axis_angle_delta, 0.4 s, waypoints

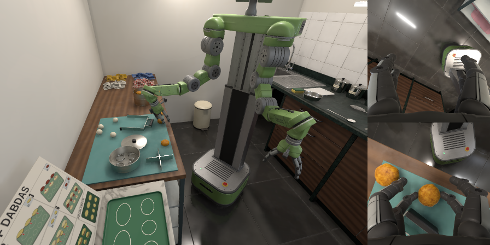R 410 -333 32, -37 6 -93, 15 99 0, 86, tips 18 -51 147, 18 50 147, -18 31 147, -18 -31 147. L 343 454 83, 0 0 -100, 0 -100 0, 126, tips 18 74 147, 18 -74 147, -18 -74 147, -18 74 147. Base. Camera 1124 503 708, -63 -56 -54, -68 74 3

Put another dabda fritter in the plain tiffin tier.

right position: -1.3 -3.0 3.9; rotation: -0.04 0.03 1.00 1.4; gripper: 8.6; thumb: 0.0 0.1 0.0; index: 0.0 0.1 0.0; middle: 0.0 -0.3 0.0; ring: 0.0 0.2 0.0
left position: 0.0 0.0 0.0; rotation: -0.42 -0.91 -0.01 0.1
base: 0.0 0.0 0.0
